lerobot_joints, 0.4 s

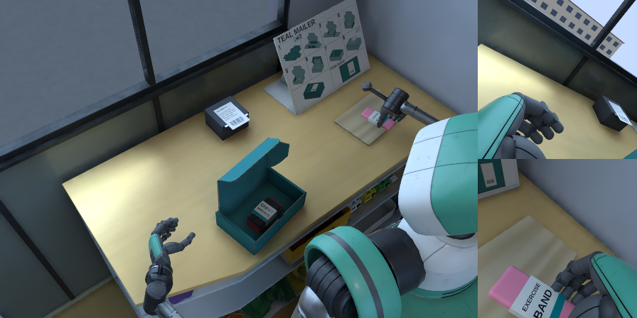R joints 39 45 -38 87 18 -85 90, 569 -386 88, 12 6 -99, 44 -90 0, 41, tips 15 19 125, 21 76 125, 4 75 125, -13 74 122, -27 73 109. L joints -20 35 30 96 111 -48 1, 434 401 142, 39 -86 -33, -91 -42 1, 48, tips 15 -15 124, 21 -78 126, 4 -78 125, -13 -79 122, -27 -81 110. Torso joints 301. Base. Camera -179 516 1205, 56 -26 -78, -43 -90 0
{"right_j1.pos": 39.0, "right_j2.pos": 45.3, "right_j3.pos": -37.9, "right_j4.pos": 86.7, "right_j5.pos": 17.6, "right_j6.pos": -84.7, "right_j7.pos": 90.0, "right_grip.pos": 43, "right_thumb_x.pos": 15.1, "right_thumb_y.pos": 19.4, "right_thumb_z.pos": 124.7, "right_index_x.pos": 20.7, "right_index_y.pos": 75.7, "right_index_z.pos": 125.3, "right_middle_x.pos": 3.7, "right_middle_y.pos": 75.4, "right_middle_z.pos": 124.8, "right_ring_x.pos": -12.8, "right_ring_y.pos": 74.2, "right_ring_z.pos": 121.6, "right_little_x.pos": -27.1, "right_little_y.pos": 72.9, "right_little_z.pos": 109.1, "left_j1.pos": -20.4, "left_j2.pos": 34.7, "left_j3.pos": 29.5, "left_j4.pos": 96.5, "left_j5.pos": 111.0, "left_j6.pos": -48.0, "left_j7.pos": 1.3, "left_grip.pos": 50, "left_thumb_x.pos": 14.7, "left_thumb_y.pos": -14.9, "left_thumb_z.pos": 124.4, "left_index_x.pos": 20.6, "left_index_y.pos": -77.9, "left_index_z.pos": 125.9, "left_middle_x.pos": 3.9, "left_middle_y.pos": -78.0, "left_middle_z.pos": 125.4, "left_ring_x.pos": -12.8, "left_ring_y.pos": -79.4, "left_ring_z.pos": 122.0, "left_little_x.pos": -27.4, "left_little_y.pos": -81.2, "left_little_z.pos": 109.7, "t1.pos": 300.8, "forward.pos": 0.0, "left.pos": 0.0, "turn_left.pos": 0.0}

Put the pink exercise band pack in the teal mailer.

{"right_j1.pos": 40.2, "right_j2.pos": 42.3, "right_j3.pos": -48.4, "right_j4.pos": 106.7, "right_j5.pos": 21.3, "right_j6.pos": -80.3, "right_j7.pos": 73.6, "right_grip.pos": 27, "right_thumb_x.pos": 14.7, "right_thumb_y.pos": 33.4, "right_thumb_z.pos": 122.4, "right_index_x.pos": 20.2, "right_index_y.pos": 67.8, "right_index_z.pos": 124.2, "right_middle_x.pos": 3.9, "right_middle_y.pos": 71.9, "right_middle_z.pos": 124.0, "right_ring_x.pos": -12.6, "right_ring_y.pos": 71.6, "right_ring_z.pos": 121.2, "right_little_x.pos": -27.2, "right_little_y.pos": 73.3, "right_little_z.pos": 109.1, "left_j1.pos": -20.5, "left_j2.pos": 34.7, "left_j3.pos": 29.6, "left_j4.pos": 96.6, "left_j5.pos": 111.1, "left_j6.pos": -48.0, "left_j7.pos": 1.4, "left_grip.pos": 50, "left_thumb_x.pos": 14.9, "left_thumb_y.pos": -14.7, "left_thumb_z.pos": 125.0, "left_index_x.pos": 20.6, "left_index_y.pos": -78.1, "left_index_z.pos": 125.9, "left_middle_x.pos": 3.8, "left_middle_y.pos": -77.9, "left_middle_z.pos": 125.7, "left_ring_x.pos": -12.9, "left_ring_y.pos": -79.7, "left_ring_z.pos": 121.9, "left_little_x.pos": -27.4, "left_little_y.pos": -81.3, "left_little_z.pos": 109.7, "t1.pos": 300.4, "forward.pos": 0.0, "left.pos": -0.1, "turn_left.pos": 0.0}
